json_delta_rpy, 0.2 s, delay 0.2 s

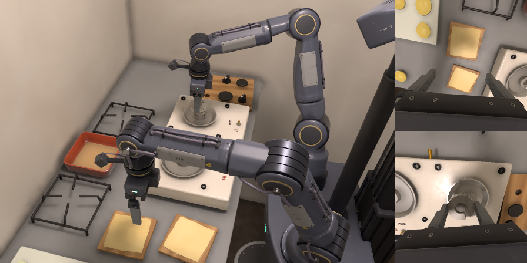R 448 -263 145, 0 0 -100, 4 -100 0, 57. L 525 202 190, 0 0 -100, 0 -100 0, 110. Base. Camera 331 791 1008, 8 -72 -68, -99 -14 3

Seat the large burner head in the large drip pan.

{"right": {"position": {"x": 4.2, "y": 58.6, "z": 1.6}, "rotation": {"roll": 0.0, "pitch": -0.2, "yaw": -10.4}, "grip": 0.42}}
